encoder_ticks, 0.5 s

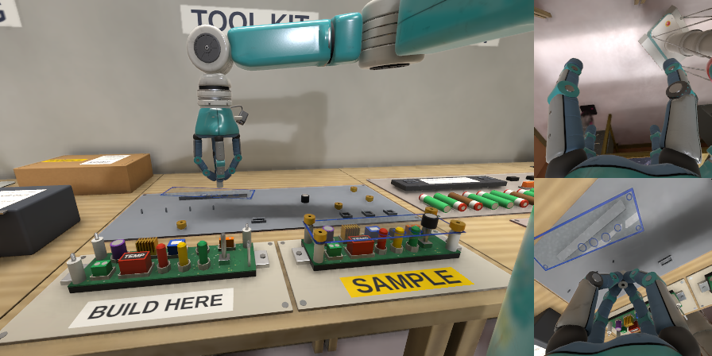R joints 79 64 -73 93 93 -85 -106, 505 -305 934, 1 0 -100, -88 48 0, 6, tips 0 -10 122, 10 0 122, 0 10 122, -10 0 122. L joints 88 103 -52 119 -58 108 -46, 312 398 1148, 0 0 -100, 0 -100 0, 126, tips 0 73 123, 73 0 123, 0 -73 123, -73 0 123. Torso joints 419. Base. Head -46 17. Camera 142 -67 1057, 67 -69 -29, -72 -70 0
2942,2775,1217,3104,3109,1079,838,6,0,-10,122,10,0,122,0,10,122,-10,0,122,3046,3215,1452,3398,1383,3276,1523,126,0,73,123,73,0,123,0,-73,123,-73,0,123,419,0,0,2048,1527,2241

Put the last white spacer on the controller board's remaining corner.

2955,2844,1225,3404,3117,1084,849,0,0,2,114,-7,0,111,0,-8,111,8,0,111,3038,3216,1460,3399,1383,3276,1524,126,0,73,123,73,0,123,0,-73,123,-73,0,123,419,0,0,2048,1528,2241
